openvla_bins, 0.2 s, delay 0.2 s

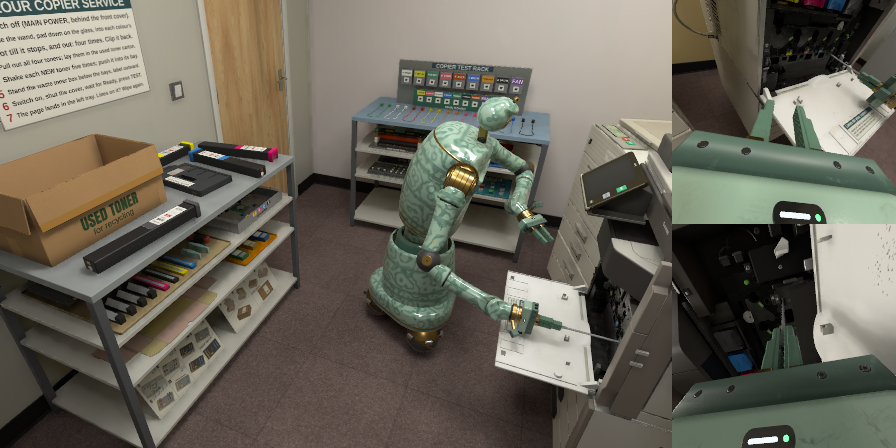R 765 351 1441, 91 22 -34, -2 86 52, 4. L 897 69 1771, 42 73 -55, -90 22 -39, 28. Base. Camera 1629, 0 -86 -50

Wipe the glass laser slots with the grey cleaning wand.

114 125 133 128 128 128 0 128 128 128 128 128 128 64 128 128 128
